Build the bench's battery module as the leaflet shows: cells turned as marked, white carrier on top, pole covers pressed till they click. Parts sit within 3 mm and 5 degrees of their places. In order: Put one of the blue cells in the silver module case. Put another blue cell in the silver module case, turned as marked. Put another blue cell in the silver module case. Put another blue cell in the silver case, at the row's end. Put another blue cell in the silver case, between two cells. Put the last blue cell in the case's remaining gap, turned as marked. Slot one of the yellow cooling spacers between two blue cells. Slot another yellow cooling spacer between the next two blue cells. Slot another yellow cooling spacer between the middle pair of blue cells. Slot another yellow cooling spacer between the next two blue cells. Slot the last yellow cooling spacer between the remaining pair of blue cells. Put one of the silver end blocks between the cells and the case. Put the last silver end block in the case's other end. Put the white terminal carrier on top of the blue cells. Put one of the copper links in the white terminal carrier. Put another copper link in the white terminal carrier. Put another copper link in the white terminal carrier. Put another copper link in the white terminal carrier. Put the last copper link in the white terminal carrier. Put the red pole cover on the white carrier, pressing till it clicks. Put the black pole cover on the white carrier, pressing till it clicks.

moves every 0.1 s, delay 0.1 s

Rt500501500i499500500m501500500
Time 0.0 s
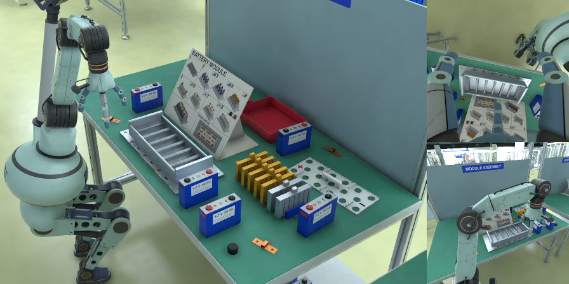C534 R409717617500600500473500596142t500418647i571541647m429541647e374682691

R503501506t500512500i490494500m510494500
R507503515
R512506527t500511499i491495499m509495499
R516509537t500507499i491495499m509495499
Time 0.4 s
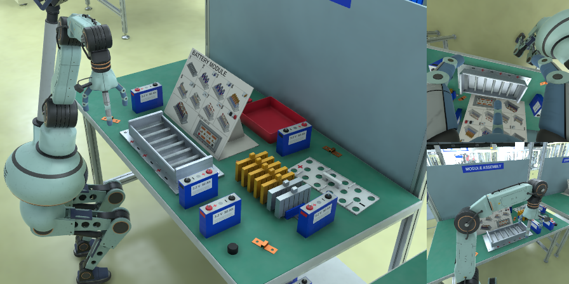C534 R410718620500600500473500596129t500428647i563536647m437536647e373681694

R517510544501499500500t500506500i490495500m510495500
R517511548501498501500t500505500i490494500m510494500
R517511550501497501500t500506500i489494500m511494500
R516511551501496501500t500507500i490494500m510494500
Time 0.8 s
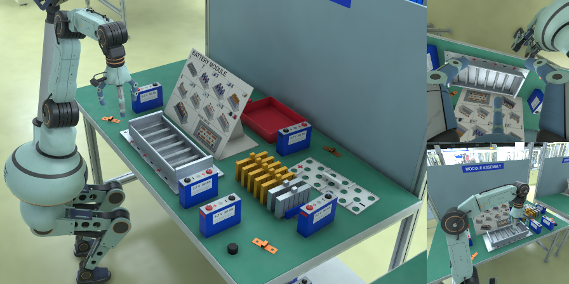C534 R418723638499600500472499596107t500436647i552530647m448530647e369680707

R516512551501494501500t500508500i490494500m510494500
R516512551501493502500t500508500i496497500m504497500
R517511550501493502500t500508500i496497500m504497500
R518511550501492502500t500509500i497498500m503498500
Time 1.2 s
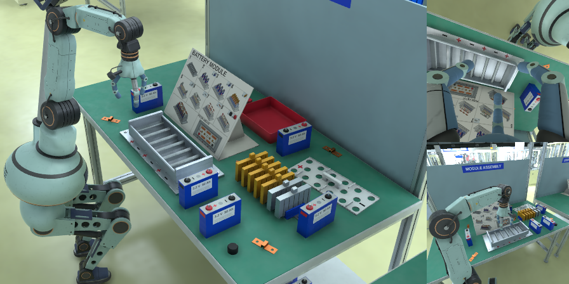C534 R426729663495600500463498593084t500446646i541524647m459524647e361679714

R518511550501492502500t500509500
R517512551502494501500t500508500i487493498m513493498
R514513552502495501500t500503500i499500500m501500500
R511513552502495500500
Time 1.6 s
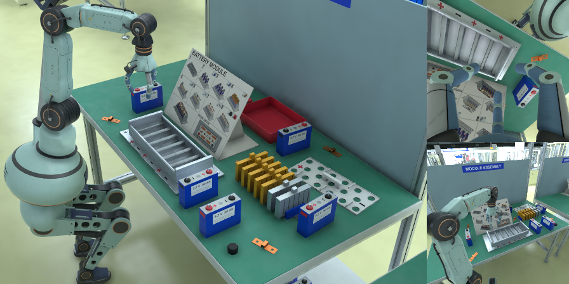C534 R433733683492600500454497589071t500455647i537521646m463521646e357678713

R508514552502496500500
R504515552502497500500
R499517552502497500500
R495517551
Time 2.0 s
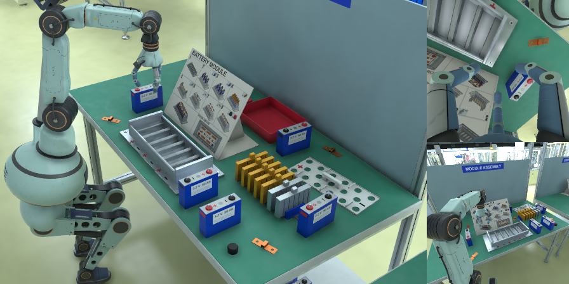C534 R436741708492600500448496585072t500456647i538522647m462522647e355677709

R491518550502499500500
R487518550502499499500
R484517546
R482517543
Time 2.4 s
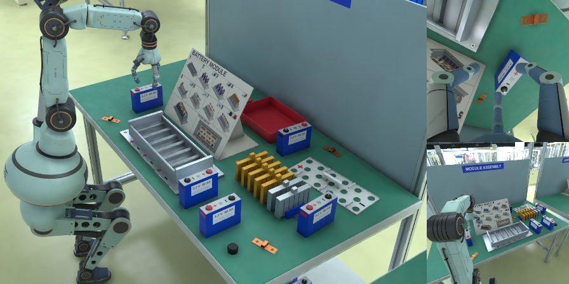C534 R432748730493600500446496584072t500456647i538522647m462522647e354677705

R485514535
R488510526
R492506514
R497502505501500500500
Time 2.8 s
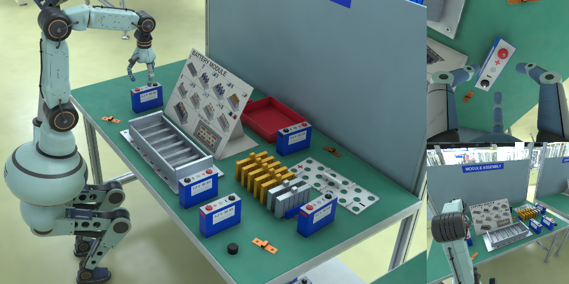C534 R426754744493600501446496584072t500456647i538522647m462522647e355677702

hold
hold
R500501500
R502506499
R504512498500501500500
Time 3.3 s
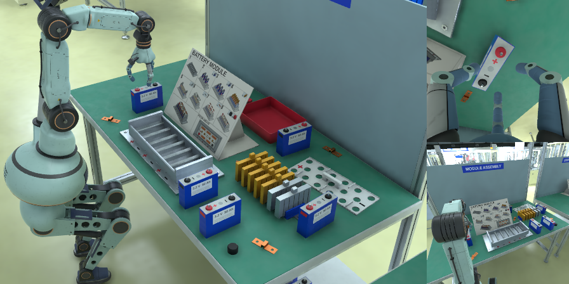C534 R426754745493600501447495584072t500456647i538522647m462522647e355677702

R504514498
R501514499
R500514500
R500514500t500501500i499499500m501499500
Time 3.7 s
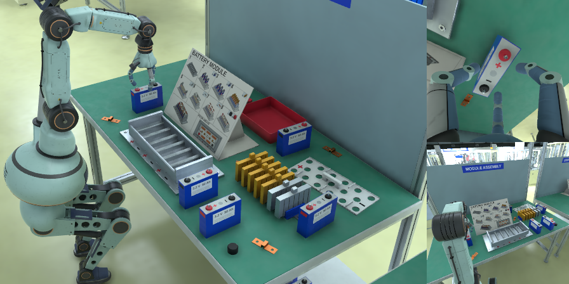C534 R427759744493600501447495585072t500456647i538522647m462522647e357677703

R500513500t500506499i493496499m507496499
R499511500t500501500i499499500m501499500
R499506500t500508499i491494498m509494498
R500502500t500499500i502501500m498501500
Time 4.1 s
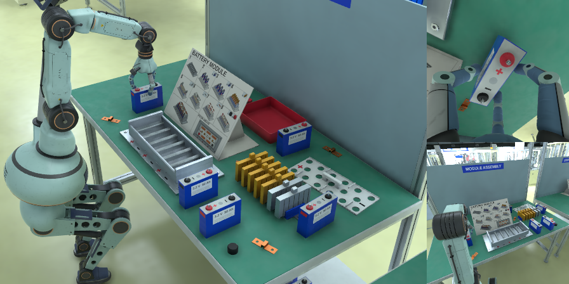C534 R427766744493600501447495585064t500459646i534520646m466520646e358678704

hold
Rt500509501i492496501m508496501
hold
Rt500511500
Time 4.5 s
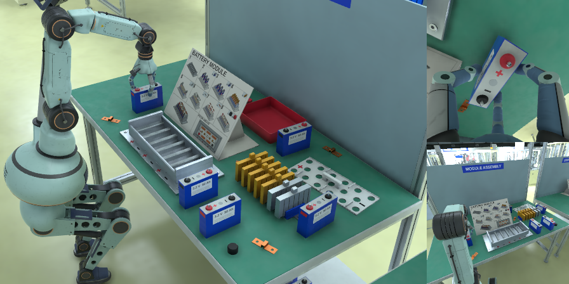C534 R427766744493600501447495585062t500461646i534519646m466519646e358678704

Rt500502499i500499500m500499500
Rt500514495i487491494m513490494
Rt500527488i473482484m527482484
Rt500535483i464477475m536477475
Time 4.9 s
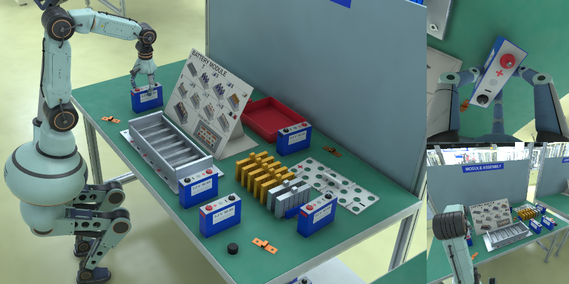C534 R427766744493600501447495585048t500466647i526516646m474516647e358678704

Rt500535482i473478480m528478479
Rt500539480i482477485m518477485
Rt500537482i491477490m509477490
Ri492476490m508476490
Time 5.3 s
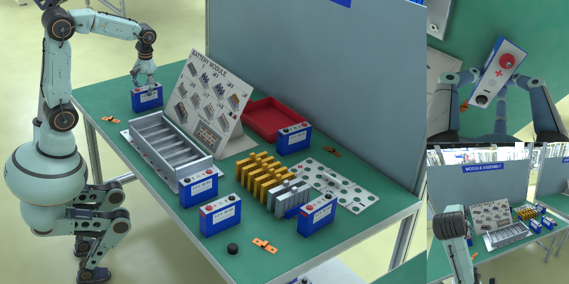C534 R427766744493600501447496585028t500466646i507514640m493514640e358678704

hold
Ri493475489m507475489
R500496500
R500490499t500538481i495474490m505474490
R501484496
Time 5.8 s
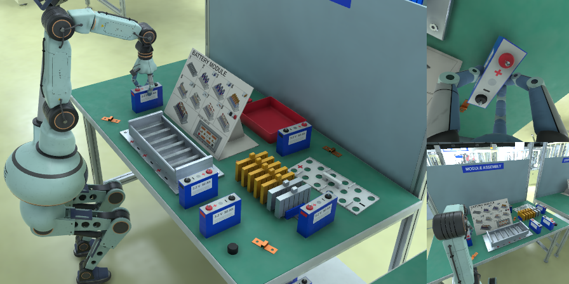C534 R427766744493600501447495585028t500465647i508513641m492513640e358678704

R501479492i497474491m503474491
R502476490
R502479490499500501500t500539480i499473491m501473491
R501487493
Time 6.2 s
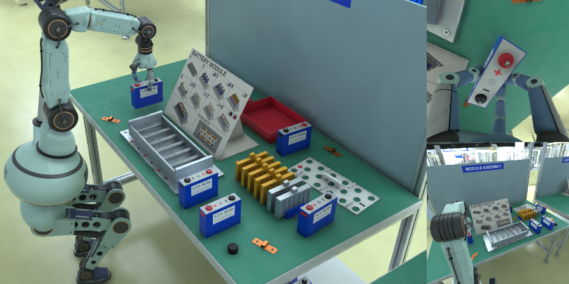C534 R427758740493600502447495585028t500464647i508512641m492512641e355677703

R501493497i500473491m500473491
R500496499
hold
hold
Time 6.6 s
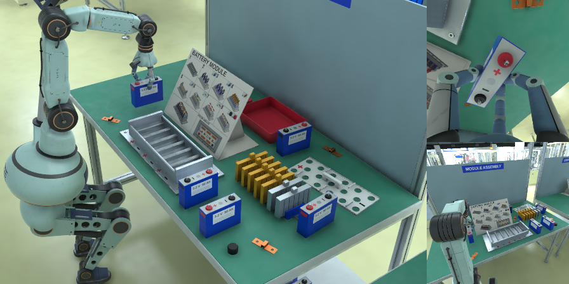C534 R427756739492600501447495585027t500463647i508511641m491511641e355677703

R501489495
R503481488t500541479i501474492m500474492
R506476481
R508475475
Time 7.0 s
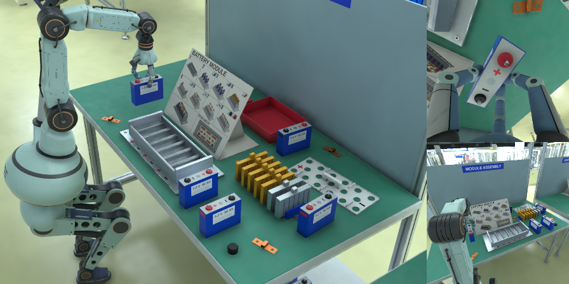C534 R428751736492600501447495585027t500463647i509511641m491511641e354677703

R511476469499500501500
R513479463
R516484456498499500500t500540482i481483482m519483482
R516489451
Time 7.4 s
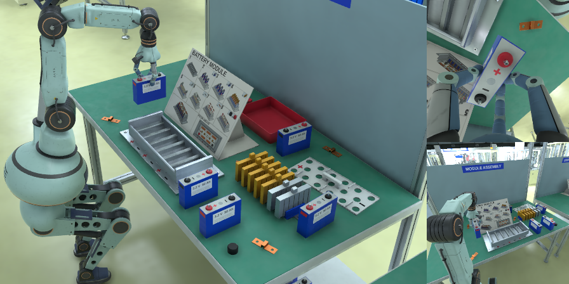C534 R432743723491600502447494585027t500463647i509511641m491511641e353677706

R514495449498500499500
R511501449498500498500t500538482i484480484m515480484
R504505452
R498509456499500497500
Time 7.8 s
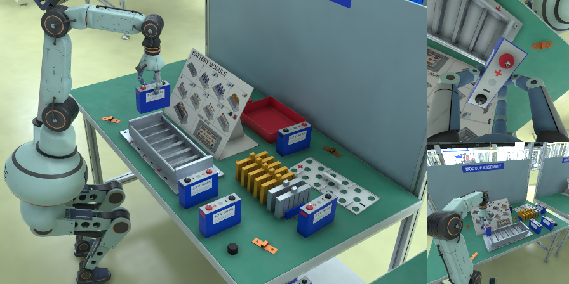C534 R438742699492600501447495585027t500466647i506514640m494514640e357678710

R494511469
R493510480
R496506491i485478484m514478485
hold
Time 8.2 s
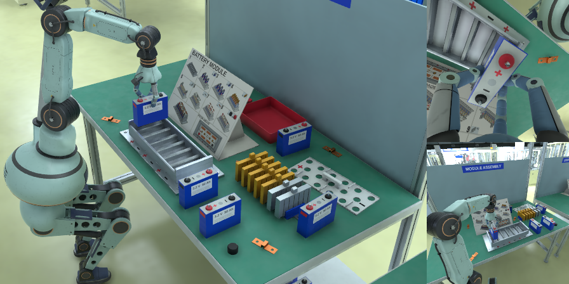C534 R436747687494600501447496585027t500466647i506514640m494514640e357678712

hold
hold
R498499499500499496500
R496501498501499492500
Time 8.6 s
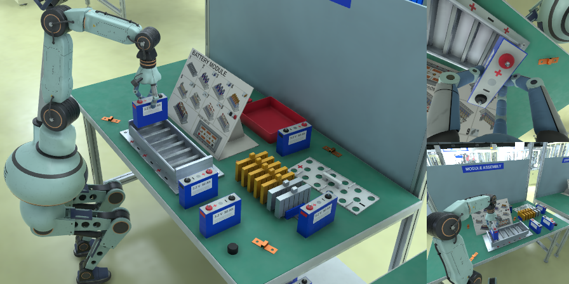C534 R436748687494600500447497585027t500466647i506514640m494514640e357678712

R495504498501500493500
R496506498501500495500
R496507498t500538481i486478484m513478485
R495506498
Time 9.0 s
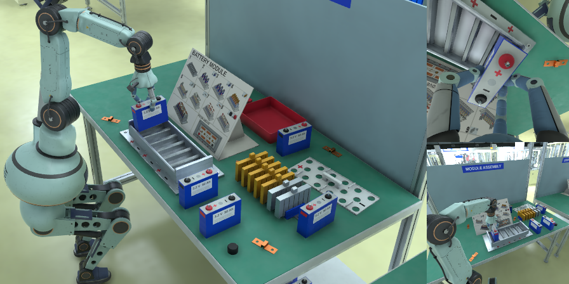C534 R435751686504600502446500584027t500466647i506514640m494513640e352678714

R498507500499500502500
R502508502498500504500i486477485m513478486
R505511503497500504500
R504514503497500504500
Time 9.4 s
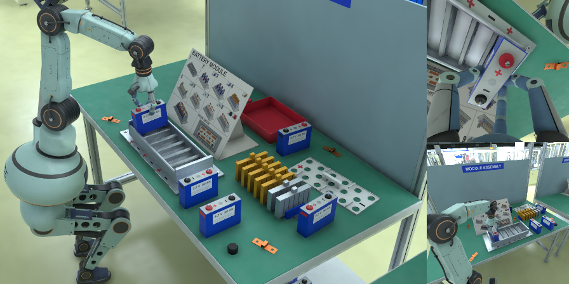C534 R434755686501600501446500584027t500466647i506514640m494513640e353678714

R502511502497500503500
R501506501
R500501500
R500498500i487477485m512477486
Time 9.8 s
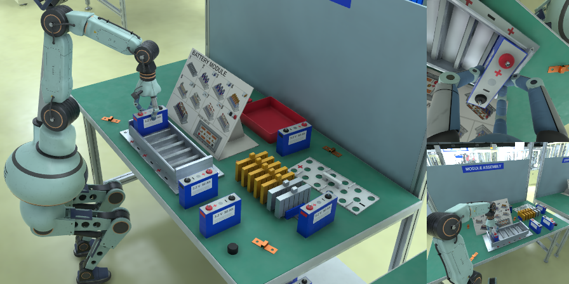C534 R436761687496600498446500584027t500465647i506514640m494513640e357678712

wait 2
R500499500t500521493i492489494m508490494
R500500500500500500500t500501500i499500500m501500500
Rt500498500i502501500m498501500
Rt500496500i503502500m497502500
Rt500494499i514504502m486505502
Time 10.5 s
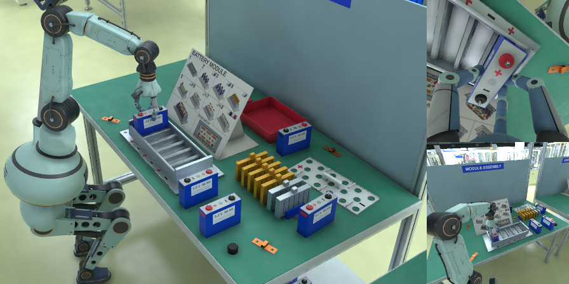C534 R436761687496600498446500584030t500463647i507515641m493515641e357678711

Ri520507505m480507505
Rt500499499i521503505m479503505
Rt500505500i513500504m487500504
R500494500t500499500i512502502m487502502
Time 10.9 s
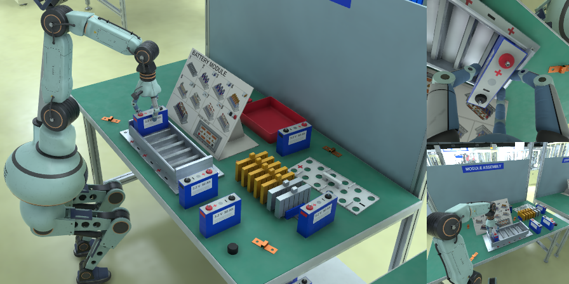C534 R436761687496600498446500584054t500458647i524520645m476520645e357678711

R500485501
R501474504i506503500
R503464509m497501500
R506460516501500499500i502500500
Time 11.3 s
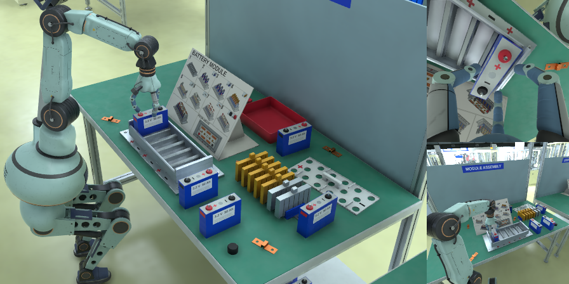C534 R436755687497600498446500584068t500458647i535521647m464521647e356678712

R509460524
R512461531502500499500
R514464536502500499500
R515469539502500499500
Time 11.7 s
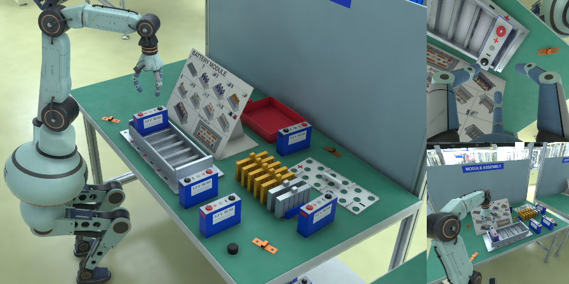C534 R440737697498600499446500584069t500457646i537521647m463522646e355678711

R515473541502500499500
R516476544502500498500
R517479546502500498500
R517482546503500498500
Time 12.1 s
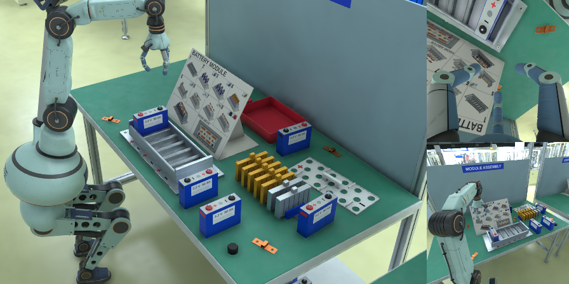C534 R446725713500600500446500584069t500457646i537521647m463522646e361678708

R517485547
R518488549502500498500
R519491549503500498500
R518493548503500498500
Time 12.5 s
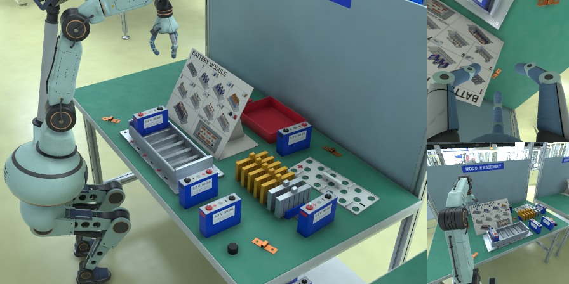C534 R453717733503600502446500584069t500457646i537521647m463522646e373681711

R518496549503500498500
R517500546502500498500
R515503541502500498500
R514507537
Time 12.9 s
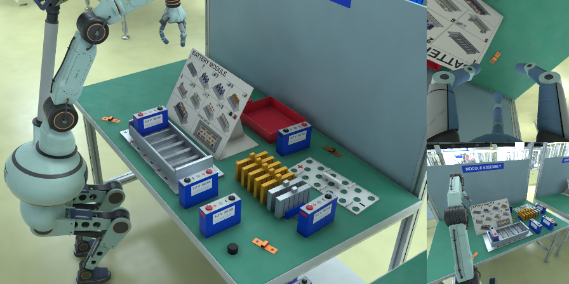C534 R462715754506600504446500584069t500457646i537521647m463522646e387688720

R514510537502500499500
R515516538502500498500
R514524538502500498500
R511531532
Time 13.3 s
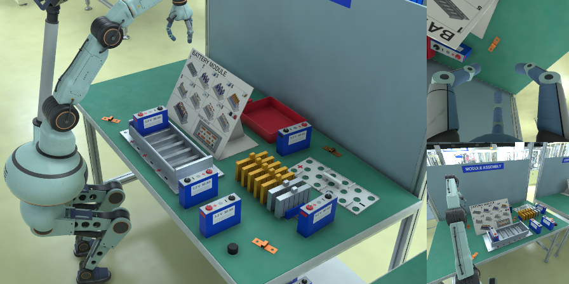C534 R469719773509599506446499584069t500457646i537521647m463522646e397697730

R508535522501500499500
R504533512
R502527504
R501517501
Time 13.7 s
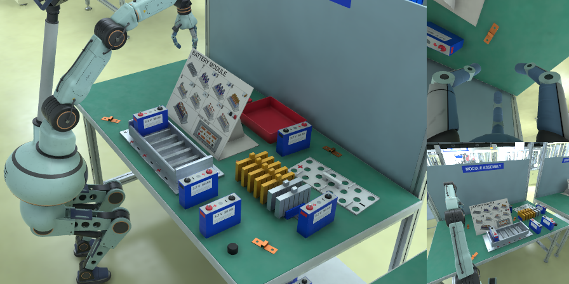C534 R473732783510599507446499584069t500457646i537521647m463522646e398699733

R500508500
hold
hold
hold
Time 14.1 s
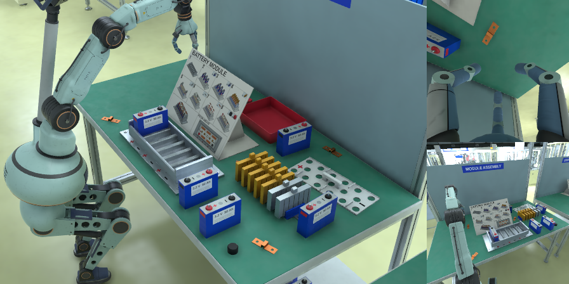C534 R473738784510599508446499584069t500457646i537521647m463522646e397698732

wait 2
Re498494498
hold
R500500500e497489498
R501502500e497487498
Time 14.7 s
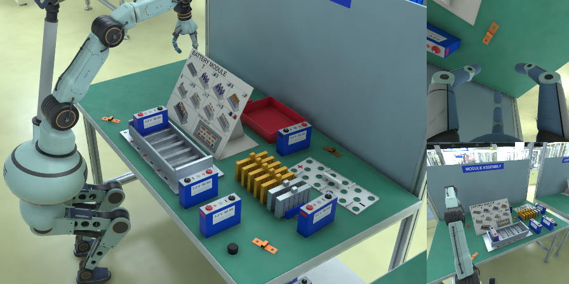C534 R473738783510599508446499584069t500457646i537521647m463522646e396696732

Re497485498
Re497485498
Re496483499
Re496480499
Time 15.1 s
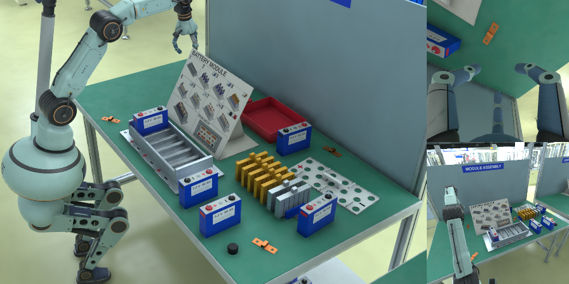C534 R473738783510599508446499584069t500457646i537521647m463522646e396690731

Re497480499
R500501500e497479499
R499501500e497478499
Re498479500
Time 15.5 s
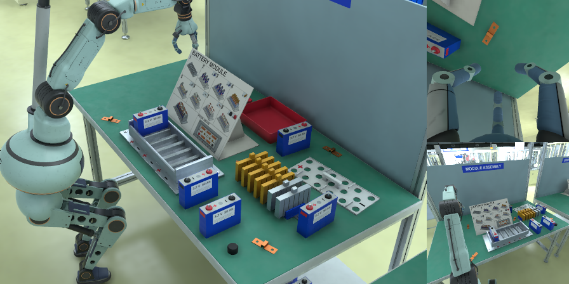C534 R473738783510599508446499584069t500457646i537521647m463522646e394681731

Re499480500
Re499480500
Re500480500
R500499500e500480501
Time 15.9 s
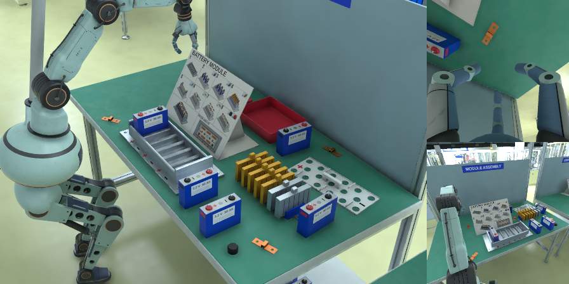C534 R473739783510599508446499584069t500457646i537521647m463522646e394672731

Re501482501
Re501483501
Re501485501
Re501486500
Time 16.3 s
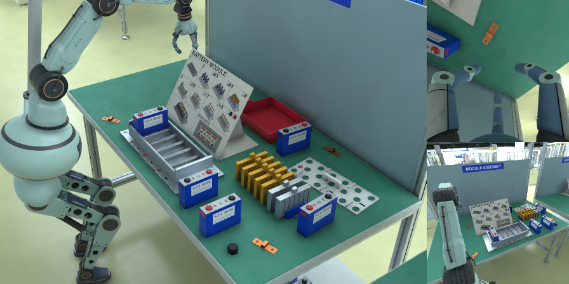C534 R473738784510599508446499584069t500457646i537521647m463522646e395664732

Re501488500
Re501490500
R500499500e500491500
Re500493500
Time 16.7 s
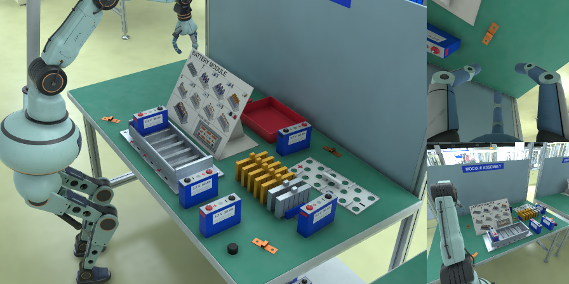C534 R473738783510599508446499584069t500457646i537521647m463522646e396659732

R500499500
hold
hold
hold
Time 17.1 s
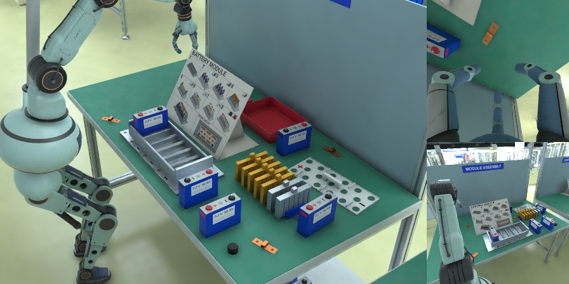C534 R473738783510599508446499584069t500457646i537521647m463522646e396657733

hold
R506496496501506500500t500496500i503502500m496502500
R512493491501512500500
R520495486501519500500
R526497483501524501500
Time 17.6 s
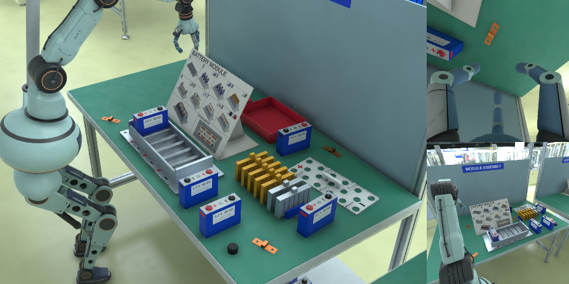C534 R476737782511599508454498589074t500455646i539522647m461523647e397657732

R528500482501526501500
R526501482501525500500
R521502485501520500500
R515501490500514500500
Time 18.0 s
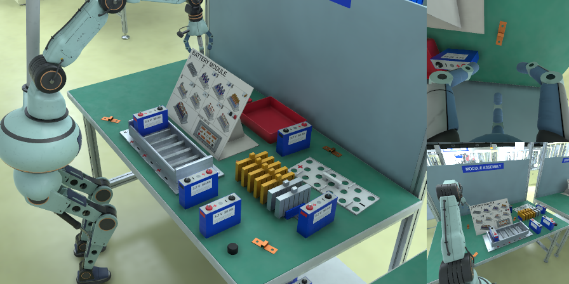C534 R487736774512599505490496599077t500454646i540523647m460523646e403663731

R508501495500507500500
hold
hold
hold
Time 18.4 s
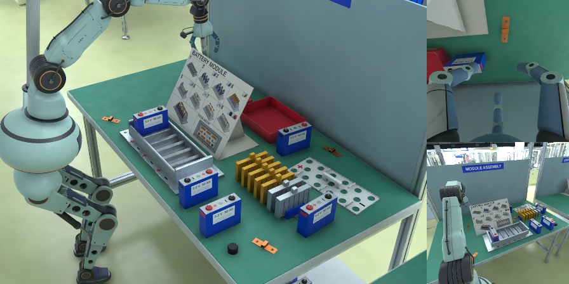C534 R491737771512599504503496600077t500454646i540523647m460523646e406665731

R505501497500505500500
R511503492500511500500
R517505488501516499500
R520506486502519499500
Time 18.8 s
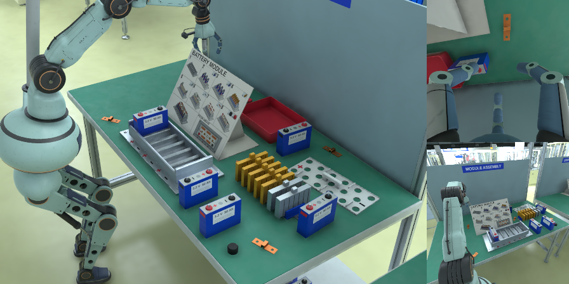C534 R494738768513599503514496599077t500454646i540523647m460523646e407667731

R520507486502519500500
R520507487501519500500
R520508487501519499500
R520508487501518499500
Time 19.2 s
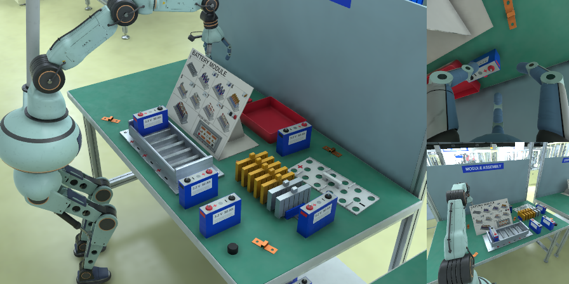C534 R502740763514599501540494592077t500454646i540523647m460523646e413674730

R522510485501520499500
R524514484502523498500
R524517484502523498500
R524520483502522498500
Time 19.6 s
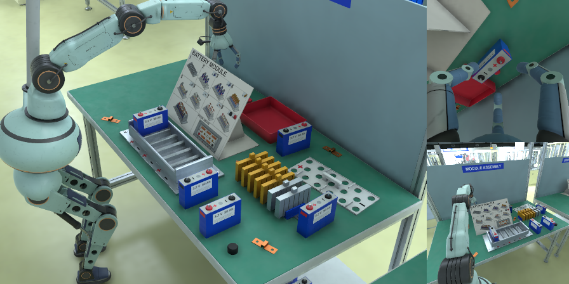C534 R513746755516599498569490572077t500454646i540523647m460523646e420684729

R518520489502516499500
R510517494501509499500
R504510498
hold
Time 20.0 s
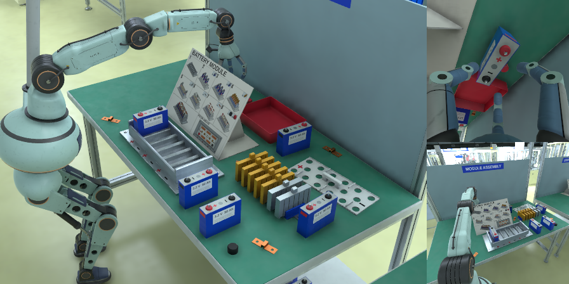C534 R519754751516599497582488556077t500454646i540523647m460523646e426697728

hold
R500499500500500500500
hold
R500501500
R501506501
R501511502
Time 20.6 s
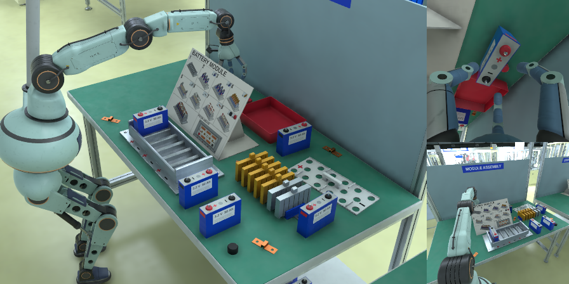C534 R519754751517599497582488556077t500454646i540523647m460523646e426697728

R501514502
R500515501
R500515501
R500515500
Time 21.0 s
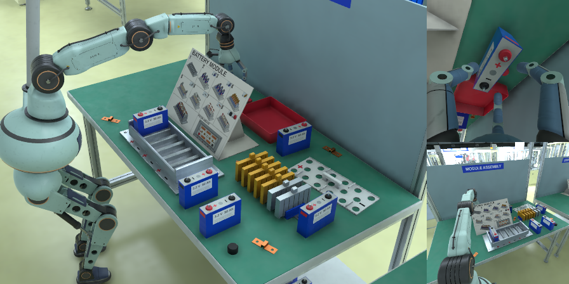C534 R520759751517599497582488556077t500454646i540523647m460523646e426698728

R500513500t500506499i493496499m507496499
R500511500t500502500i498499500m502499500
R500506500t500508499i490494499m510494499
R500502500t500499501i502501501m499501501
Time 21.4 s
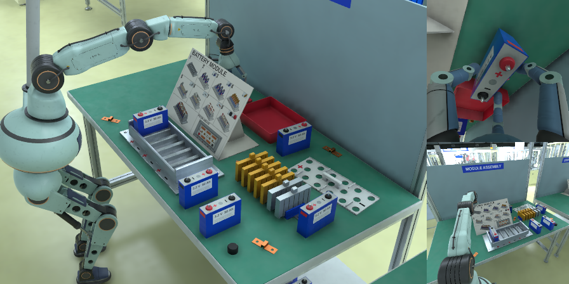C534 R520765751517599497582488556069t500457646i536521646m463521646e426699728

hold
Rt500505501i496498501m504498501
Rt500512500i489494500m510494500
Rt500513500
